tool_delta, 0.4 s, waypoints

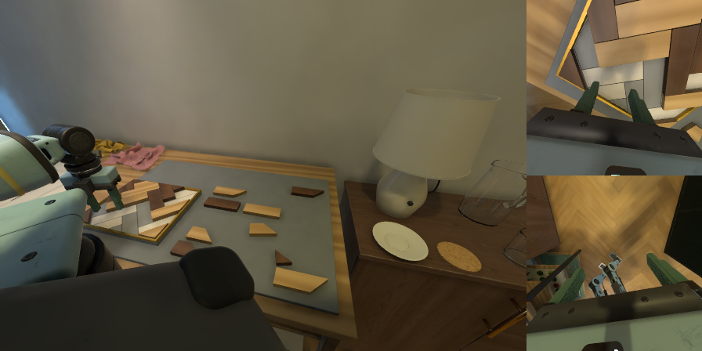R 364 299 -325, 1 100 0, 0 0 -100, 110. L -460 376 429, -1 100 1, 99 0 15, 53. Base. Head 55 32. Camera 447, 0 53 85, 100 0 0

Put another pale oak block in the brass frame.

R500500500 L495620500499499564500 B500500500 E499500
